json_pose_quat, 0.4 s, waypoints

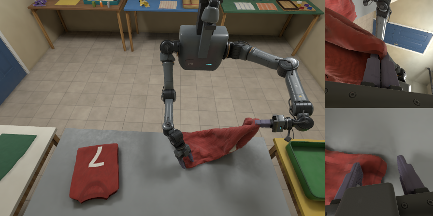R 718 -83 826, 44 39 -81, 67 -74 0, 63. L 598 273 1123, -17 -94 -31, -6 -30 95, 6. Base. Camera 1201 -210 1937, -64 -4 -76, -6 100 0
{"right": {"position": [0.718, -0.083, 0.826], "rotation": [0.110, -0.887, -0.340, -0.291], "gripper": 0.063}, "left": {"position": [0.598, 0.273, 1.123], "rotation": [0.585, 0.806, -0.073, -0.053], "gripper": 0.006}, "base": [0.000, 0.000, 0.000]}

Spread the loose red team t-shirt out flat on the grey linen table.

{"right": {"position": [0.719, -0.081, 0.821]}, "left": {"gripper": 0.000}}
